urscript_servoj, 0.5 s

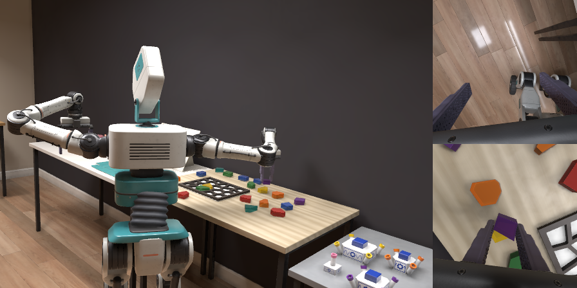R joints 106 112 -92 91 -97 103 -16, 219 -668 85, 0 -2 -100, 10 99 -2, 41. L joints 142 72 -111 122 -61 106 -115, 320 320 227, 0 0 -100, 24 -97 0, 128. Torso joints 282. Base. Camera -1645 178 656, 94 -28 -19, -27 -96 5
servoj([1.8573, 1.9611, -1.6084, 1.5889, -1.6942, 1.7928, -0.2871]) # right
rq_move(174) # right
servoj([2.4795, 1.2551, -1.9363, 2.1218, -1.0726, 1.8537, -2.0099]) # left
rq_move(0) # left
set_torso([0.282])
set_base([0.000, 0.000, 0.0000])

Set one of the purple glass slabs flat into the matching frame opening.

servoj([1.7155, 2.0183, -1.5447, 2.0642, -1.5491, 1.7404, 0.7489]) # right
rq_move(190) # right
set_base([0.000, 0.000, -0.0002])
